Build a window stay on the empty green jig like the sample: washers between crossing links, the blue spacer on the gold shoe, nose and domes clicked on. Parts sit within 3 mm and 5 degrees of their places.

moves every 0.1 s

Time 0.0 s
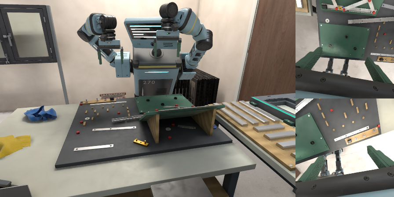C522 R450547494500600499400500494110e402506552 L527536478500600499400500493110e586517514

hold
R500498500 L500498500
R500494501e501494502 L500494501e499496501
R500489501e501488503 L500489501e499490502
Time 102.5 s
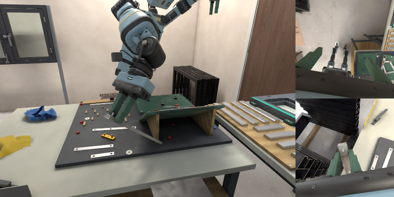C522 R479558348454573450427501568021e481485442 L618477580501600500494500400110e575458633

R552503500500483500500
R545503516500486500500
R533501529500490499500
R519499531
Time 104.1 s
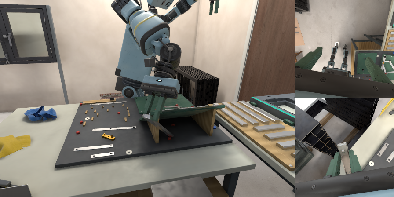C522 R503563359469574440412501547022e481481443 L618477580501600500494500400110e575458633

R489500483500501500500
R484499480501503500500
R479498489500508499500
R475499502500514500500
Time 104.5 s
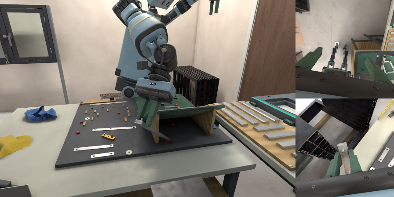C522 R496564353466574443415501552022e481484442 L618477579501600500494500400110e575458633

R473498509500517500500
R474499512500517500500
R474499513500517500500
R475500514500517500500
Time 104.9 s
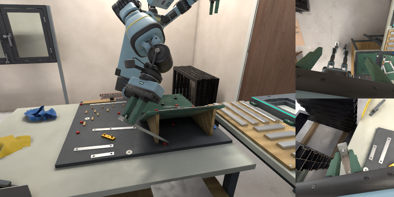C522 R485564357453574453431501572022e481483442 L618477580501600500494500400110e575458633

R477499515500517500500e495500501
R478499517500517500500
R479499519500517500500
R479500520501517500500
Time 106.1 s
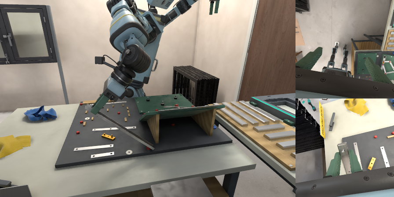C522 R456564376434575488483501599022e475481445 L618477579501600500494500400110e575458633

R487500523500515500500
R490499526500516500500
R492499527500517500500
R494499527501517500500
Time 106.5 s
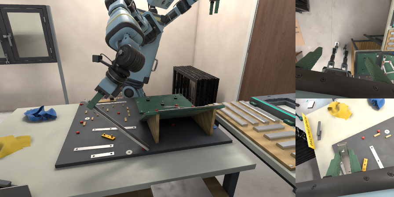C522 R451564385433575501504501600022e473479446 L618477580501600500494500400110e575458633

R492500525501515500500
R487500522500512500500
R479499516500507500500
R473499511
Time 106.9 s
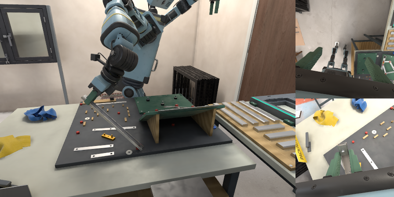C522 R445564396435574516524501597022e471477448 L618477580501600500494500400110e575458633

R475499506
R482500504
R492500502
R498499500
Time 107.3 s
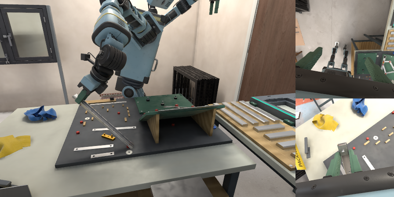C522 R437564398435575516524500597022e468476450 L618477580501600500494500400110e575458633

hold
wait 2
R501498500500500500490
R502495500
R504493499
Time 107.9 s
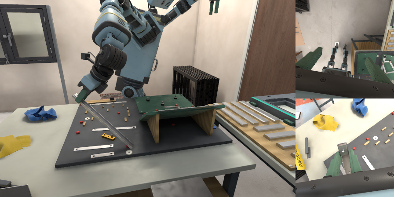C522 R437564398435574516524500597022e468475450 L618477580501600500494500400110e575458633

R504492497499499499500
R501490488499494499500
R499487475500487500500
R505490460500479500500
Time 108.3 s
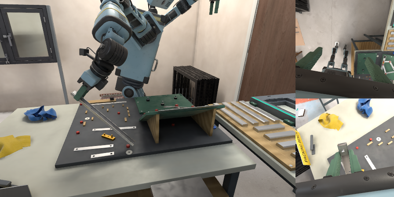C522 R438559392434575509515501599021e468474450 L618477580501600500494500400110e575458633

R512495449500474500500
R519499446500472500500
R524499447499472500500
R531499451499472500500
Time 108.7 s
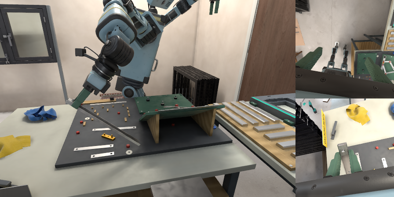C522 R445557370435574483475501597021e472479446 L618477579501600500494500400110e575458633

R537499456499473500500
R543500461500475500500
R547500466500476500500
R550500471499477499500
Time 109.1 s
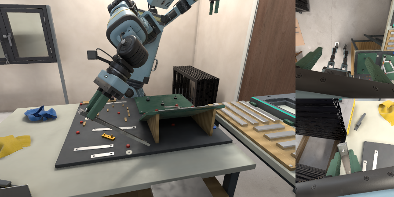C522 R462557353445574460441500581021e477484443 L618477580501600500494500400110e575458633

R552500476499478499500
R553500481500479499500
R554499486500480500500
R555499491500481500500
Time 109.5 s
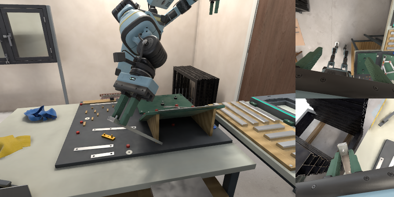C522 R485557344461573445419501559021e482487441 L618477580501600500494500400110e575458633

R556500496500482500500
R555500503500483499500
R553500512500483499500
R545499525500486500500
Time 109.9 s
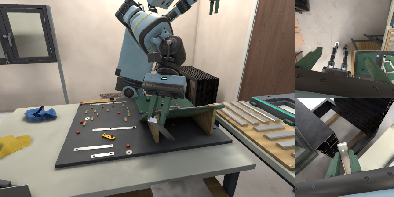C522 R509557344476573436407501536021e484488440 L618477579501600500494500400110e575458633

R537500536501489500500e489487506
R524502545501492499500
R513506549502496499500
R503520546509498498500
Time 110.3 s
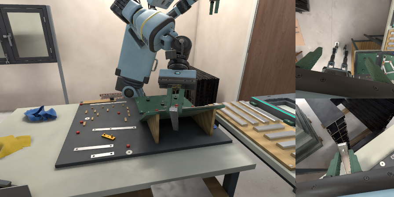C522 R521558362485573434403501523021e479480444 L618477580501600500494500400110e575458633

R499531538515499497500
R501524530512499498500
R505510523506498501500
R504501514
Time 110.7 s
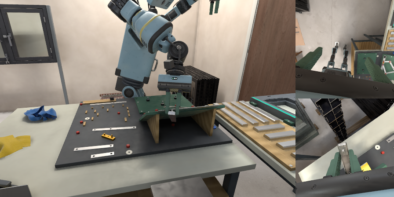C522 R522567375488583445402500521021e477479445 L618477579501600500494500400110e575458633

hold
hold
hold
R500500500501500500500
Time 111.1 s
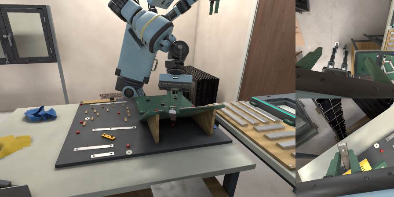C522 R522567377488583445402499520021e477479445 L618477579501600500494500400110e575458633

hold
R500502501501500500507
R500506501
R501509501500500500500
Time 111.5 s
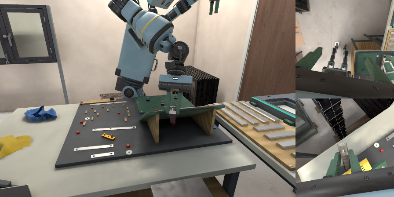C522 R522568377488583446402499520022e477480445 L618477580501600500494500400110e575458633

R501509501
R499504500498500500500
R495496496497501500500
R492488489494502500500
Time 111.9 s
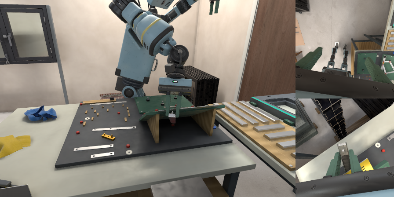C522 R522570376488582444402500521022e478480444 L618477580501600500494500400110e575458633

R490481482490502501500
R490482475490501501500
R491489470
R492496467498500501500
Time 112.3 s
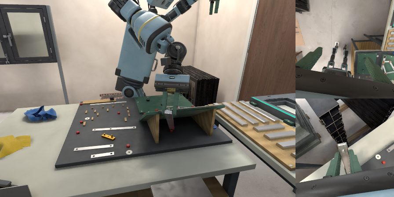C522 R517563366486575435403501523022e478479445 L618477580501600500494500400110e575458633

R493498466
R491499470499502500500
R487499476500505499500
R481499485500509500500
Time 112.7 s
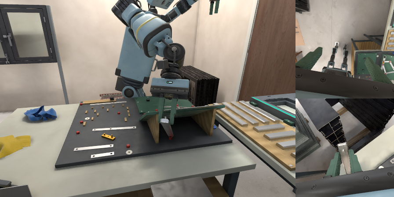C522 R514563354484574435403501525022e481484442 L618477579501600500494500400110e575458633

R476498494500513500500
R472499501500516500500
R471500505500517500500
R472500506500517501500
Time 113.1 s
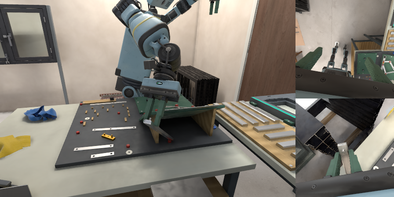C522 R502563353470575441412501547022e481485442 L618477580501600500494500400110e575458633

R473499507500518501500
R473499509500518500500
R474500512500517500500
R474499513500517500500
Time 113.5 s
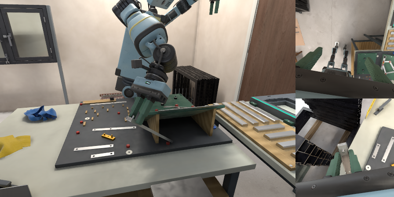C522 R490563357455574451427501568022e481484442 L618477579501600500494500400110e575458633

R475499515500517500500
R476499516500517500500
R478500517500517500500
R479500519500518500500
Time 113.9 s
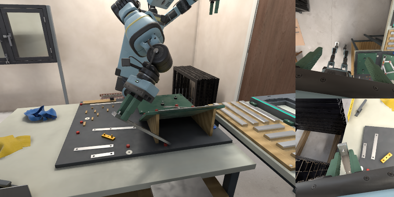C522 R480563363444574463446501584022e480483443 L618477580501600500494500400110e575458633

R480500521500518500500
R481499522501517500500
R483499522501517500500
R481499519500515500500
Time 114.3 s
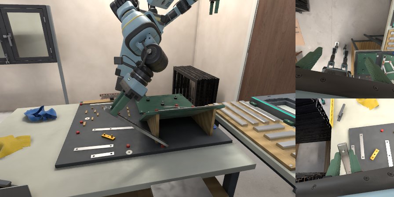C522 R472564373437575480470501596022e479482443 L618477580501600500494500400110e575458633

R478500511500510500500e491499503
R477500511500510500500
R482500518500513500500
R488499524500516500500
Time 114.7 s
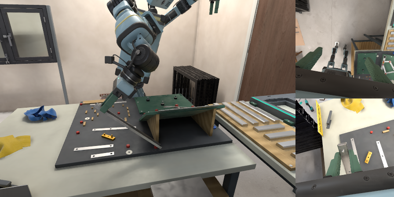C522 R463564379434575491488501599022e476481445 L618477579501600500494500400110e575458633

R491499527500517500500
R493499527500517500500
R494499528500517500500
R495499528500517500500
